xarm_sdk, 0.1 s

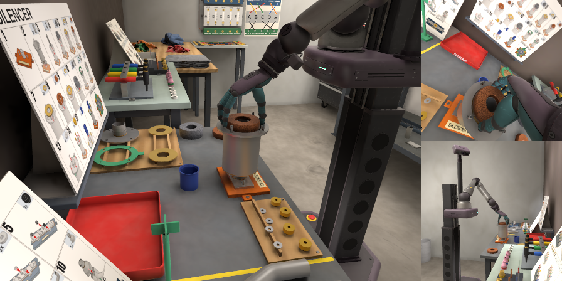R 407 186 187, 0 0 -100, 100 -3 0, 85, tips 14 -2 125, 21 97 125, 4 98 125, -13 94 121, -28 94 107. Base. Camera 601 894 469, -14 -90 -42, -99 14 2
arm.set_servo_cartesian([407.4, 186.4, 186.7, 180.0, 0.2, 88.2])
arm.set_gripper_position(752)
arm.move_thumb(14.4, -2.5, 124.6)
arm.move_index(21.0, 96.5, 125.3)
arm.move_middle(4.2, 98.3, 125.4)
arm.move_ring(-12.6, 94.2, 121.2)
arm.move_little(-28.0, 93.7, 107.3)
base.move(0.0, 0.0, 0.0)

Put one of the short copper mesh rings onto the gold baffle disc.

arm.set_servo_cartesian([407.6, 186.2, 186.1, 180.0, 0.1, 88.2])
arm.set_gripper_position(620)
arm.move_thumb(14.4, 8.5, 125.6)
arm.move_index(20.0, 90.5, 126.3)
arm.move_middle(4.2, 94.3, 125.4)
arm.move_ring(-12.6, 92.2, 121.2)
base.move(0.0, 0.1, 0.0)
